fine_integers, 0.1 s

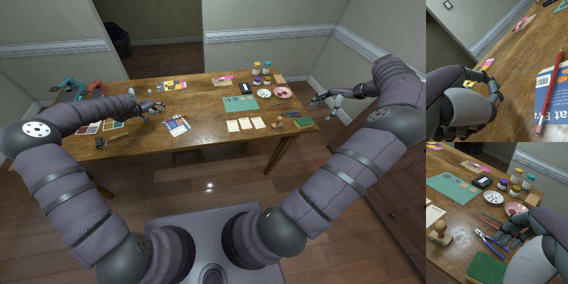R 526 -633 910, -4 31 -95, 99 15 0, 89, tips 15 -10 139, 21 94 141, 4 93 141, -13 95 136, -27 97 121. L 755 210 783, 26 -16 -95, -81 50 -30, 0, tips 34 -88 106, 28 -114 141, 5 -31 68, -8 -30 61, -21 -30 57. Camera 45 -13 1452, 57 -9 -82, -16 -99 0
52649,-63258,90984,-18873,-21881,-3008,8895,1465,-1029,13929,2121,9398,14055,414,9333,14081,-1283,9470,13593,-2719,9674,12112,75536,21005,78342,-14371,25920,-4039,0,3425,-8825,10562,2789,-11378,14144,523,-3138,6760,-844,-2953,6147,-2136,-3009,5658

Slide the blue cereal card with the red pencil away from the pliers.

52646,-63262,90961,-18873,-21882,-3010,8925,1470,-1035,13927,2115,9340,14090,418,9352,14083,-1295,9461,13576,-2715,9691,12107,70912,18877,79412,-14380,25949,-3991,0,3417,-8819,10560,2937,-11707,14001,522,-3141,6744,-845,-2953,6142,-2137,-3011,5650
